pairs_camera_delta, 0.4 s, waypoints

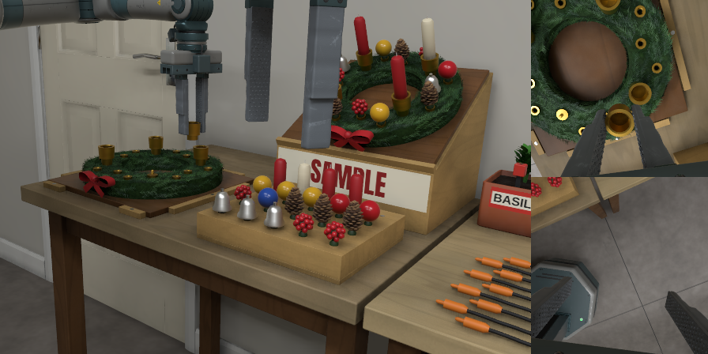R 18 -55 542, -4 96 26, 38 26 -89, 128. L -160 -108 1203, -3 96 27, 73 -16 66, 34. Base. Camera 358, 4 -96 -26

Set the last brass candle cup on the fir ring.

R: position x=+0 y=+0 z=+0 rotation rx=+0.0 ry=+0.0 rz=-0.1 | L: position x=-67 y=+39 z=-69 rotation rx=-0.2 ry=-12.6 rz=-3.3 grip=-10 | base forward=+0 left=+0 turn_left=+0.0
